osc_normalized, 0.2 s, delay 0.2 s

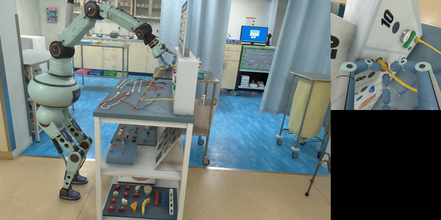R 708 -239 1101, 68 -5 -73, -73 5 -68, 22, tips 0 -19 133, 16 10 132, -16 10 132. Base. Camera 687 -1699 1336, 0 94 -33, 100 2 7

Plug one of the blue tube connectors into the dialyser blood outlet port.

[-0.076, 0.003, 0.048, 0.000, 0.000, 0.000, 0.70, 0.000, 0.023, -0.008, 0.000, 0.000, 0.000, 0.000, 0.000, 0.000, 0.000, 0.000, 0.000]
